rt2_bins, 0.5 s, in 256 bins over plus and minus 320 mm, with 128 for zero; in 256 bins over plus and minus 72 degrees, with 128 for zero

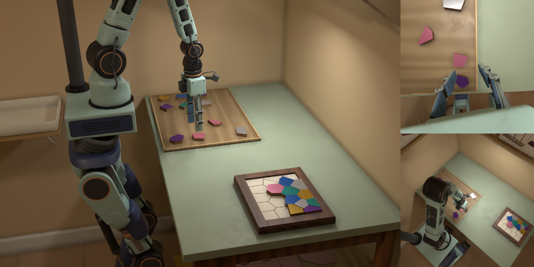R 321 67 94, 0 0 -100, 20 -98 0, 65. Base. Camera 39 -1551 907, 16 87 -47, 98 -20 -3

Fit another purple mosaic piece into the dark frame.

0 123 140 121 129 128 154 135 128 128 128
